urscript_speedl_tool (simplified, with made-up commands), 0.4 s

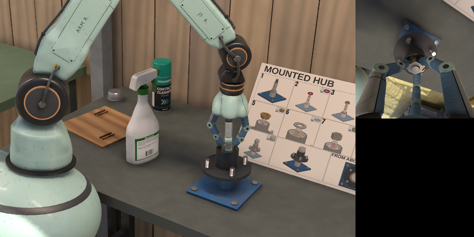R 146 718 1352, -1 100 0, 79 0 -61, 27, tips 0 -21 146, 22 6 146, -14 14 145. Base. Camera 856, 1 43 90, 100 -2 0

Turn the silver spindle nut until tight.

speedl(in_tool([-0.001, -0.001, -0.013, 0.00, 0.00, 0.00]), a=5)
rq_move(178)
set_thumb([0.000, -0.057, 0.012])
set_index([0.067, 0.029, 0.019])
set_middle([-0.054, 0.042, 0.017])
set_base([0.000, 0.000, 0.000])
